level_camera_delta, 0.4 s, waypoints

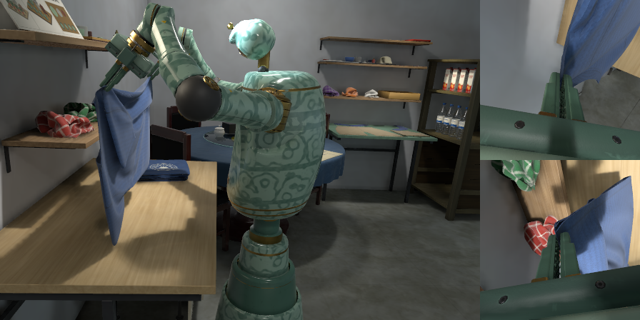R -366 76 1558, -65 76 -4, 76 65 4, 4. L -336 74 947, -64 77 -3, 76 64 5, 4. Base. Camera 1397, 1 26 97, 100 -5 0

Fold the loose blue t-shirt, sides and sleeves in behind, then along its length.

R500500506500500500496 L500500496500500500496 B500500500
